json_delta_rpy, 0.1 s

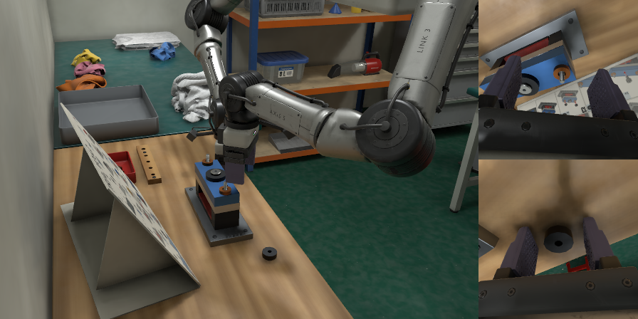R 263 -203 14, 0 0 -100, -53 -85 0, 56. L 347 47 164, 0 0 -100, 67 74 0, 80. Base. Camera 746 820 633, -40 -79 -46, -89 45 2

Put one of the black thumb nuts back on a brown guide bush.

{"left": {"position": {"x": -3.5, "y": 13.0, "z": -4.1}, "rotation": {"roll": 0.0, "pitch": -0.1, "yaw": 9.0}}}
